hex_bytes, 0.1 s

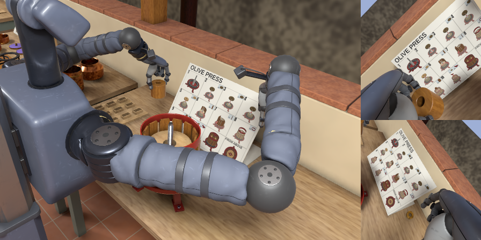R 264 511 804, 0 100 0, 18 0 98, 49, tips 15 3 124, 15 91 125, 6 44 74, -10 40 66, -21 39 59. L -60 571 1093, 0 100 1, -79 1 -61, 33, tips 15 -14 124, 15 -80 125, 6 -45 63, -10 -43 56, -22 -42 51. Base. Camera 833, 2 56 83, 100 -4 0

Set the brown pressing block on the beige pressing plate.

8008008008008008007D580080080080080080080080080080080080080080080095388F78B80580B853D12800800800800800800800800800800800800800800800800800800
